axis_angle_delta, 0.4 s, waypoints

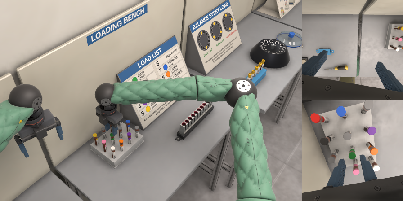R 799 -183 137, 0 0 -100, -97 -24 0, 33. L 732 101 329, 0 0 -100, 0 -100 0, 110. Camera 20 192 1142, 57 -43 -70, -60 -80 0

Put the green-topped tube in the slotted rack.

right position: 0.1 -0.1 -3.6; rotation: 0.01 0.07 1.00 2.8
left position: 0.1 0.0 -0.1
